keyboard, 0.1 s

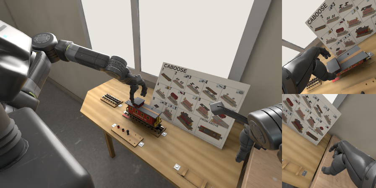R 287 389 266, 0 100 0, 64 0 77, 41, tips 15 8 124, 15 85 125, 7 43 74, -10 40 66, -22 39 60. L -30 429 598, -2 100 -1, -65 -2 -76, 62, tips 15 -8 125, 24 -85 125, 7 -85 125, -10 -41 65, -21 -39 59. Base. Camera 586, -2 56 82, 100 3 0

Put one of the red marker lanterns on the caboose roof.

L> r2 ring 0 1 1
